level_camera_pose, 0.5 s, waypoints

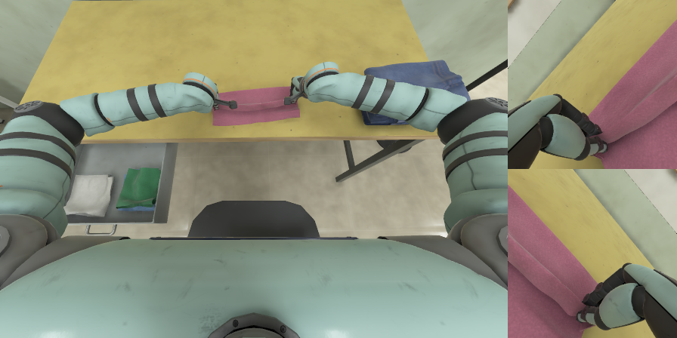R 140 493 428, -1 100 5, -12 -5 99, 0, tips 13 33 105, 19 41 105, 3 40 105. L -131 492 400, -1 100 6, 12 6 -99, 0, tips 13 -34 105, 18 -42 105, 3 -39 106. Base. Head 0 63. Camera 1323, 0 95 32, 100 0 0
R535623357499600505488495599000t500500500i500500500m500500500 L467623350499600506512506401000t500500500i500500500m500500500 B500500500 E500500

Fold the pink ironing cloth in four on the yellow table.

R535624357499600505488495599000t504535480i495477486m501490493 L467624350499600506512506401001t504466480i497523487m502512492 E500499
